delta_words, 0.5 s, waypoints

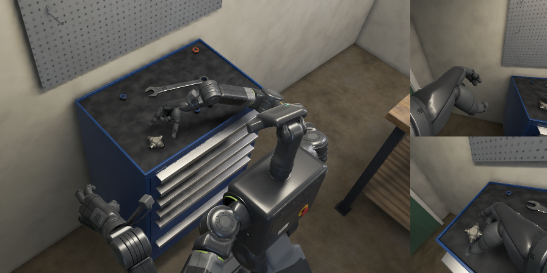R -41 1168 969, -36 72 -60, -84 3 54, 60, tips 15 -6 124, 15 95 127, 6 43 74, -10 40 66, -22 39 60. L -174 964 551, -6 71 70, 89 35 -28, 51, tips 15 -14 124, 24 -80 125, 6 -80 125, -10 -40 66, -21 -39 60. Base. Camera 1248, 8 78 63, 99 -10 0

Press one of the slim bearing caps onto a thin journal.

R left 7 down 21 away 2 tipaway 2 tipleft 1 open 1t500500500i500504499m500500499r500500500l500500500 L right 1 down 1 away 4 tipnear 1 cw 2 tipleft 1 open 1t500501500i500500500m500500500r500500499l501500500 B500500500
